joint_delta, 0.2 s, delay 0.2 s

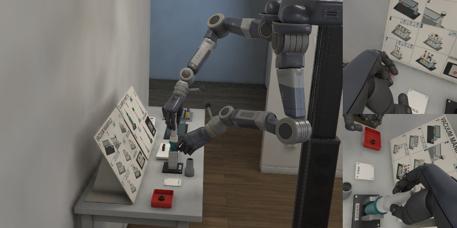R joints 39 84 -137 80 -33 13 112, 484 -148 205, -1 0 -100, 49 87 0, 16, tips 15 30 124, 24 61 125, 6 61 125, -10 43 56, -22 42 51. L joints -77 -13 30 92 139 54 -59, 432 42 171, 40 -45 -80, -75 -67 0, 23, tips 16 -20 106, 17 -74 108, 6 -44 74, -10 -40 66, -21 -39 59. Torso joints 807. Base. Camera 366 1765 831, 7 -96 -28, -100 -8 3

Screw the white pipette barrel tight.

R429560400613789204535485t503520494i498489496m499491496r500499500l500500500 L502499498507503505495501t500500500i500500500m500500500r500500500l501500500 T497 B500500500
